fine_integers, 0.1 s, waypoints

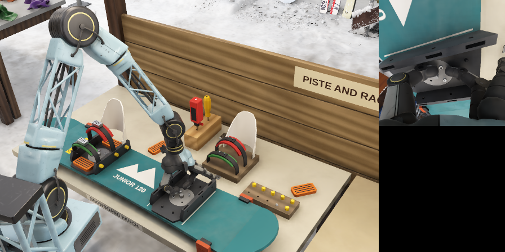R 470 -266 68, -7 -8 -99, 81 -59 -1, 13, tips 0 -19 158, 30 124 157, 0 17 160, -30 125 157. Base. Camera -652 -810 1239, 75 33 -58, 36 -93 -6
47027,-26604,6839,27576,14083,-1547,1325,0,-1943,15793,3034,12445,15684,0,1713,15993,-3034,12457,15695,0,0,0

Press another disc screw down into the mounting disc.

47027,-26585,6363,27555,14092,-1565,1318,0,-2015,15809,3034,12434,15702,0,1786,16008,-3034,12448,15704,1,0,3
